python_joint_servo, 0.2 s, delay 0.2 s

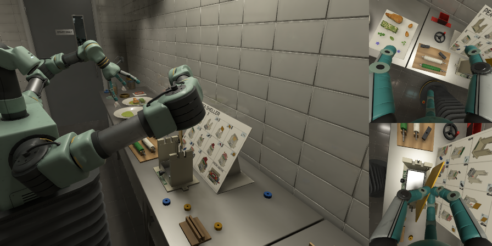R joints 116 32 -102 92 -91 77 -110, 571 -78 254, 25 36 -90, 83 -55 0, 0, tips 0 -8 145, 4 4 146, -5 4 144. L joints 135 62 -106 107 -110 93 -34, 526 330 347, 56 -11 -82, 49 -76 44, 142, tips 0 82 147, 71 -41 147, -71 -41 147. Torso joints 391. Base. Camera 9 -805 618, 58 73 -37, 78 -63 -2
right.servo_j([2.018, 0.559, -1.779, 1.604, -1.591, 1.344, -1.920])
right.gripper.move(0.000)
right.move_thumb(0.000, -0.008, 0.145)
right.move_index(0.004, 0.004, 0.146)
right.move_middle(-0.005, 0.004, 0.144)
left.servo_j([2.356, 1.077, -1.853, 1.859, -1.922, 1.616, -0.595])
left.gripper.move(0.142)
left.move_thumb(0.000, 0.082, 0.147)
left.move_index(0.071, -0.041, 0.147)
left.move_middle(-0.071, -0.041, 0.147)
torso.move(0.391)
base.move(0.000, 0.000, 0.000)

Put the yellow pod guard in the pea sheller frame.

right.servo_j([1.980, 0.558, -1.773, 1.568, -1.561, 1.347, -2.066])
right.gripper.move(0.047)
right.move_thumb(0.000, 0.024, 0.121)
right.move_index(-0.031, -0.018, 0.105)
right.move_middle(0.030, -0.017, 0.106)
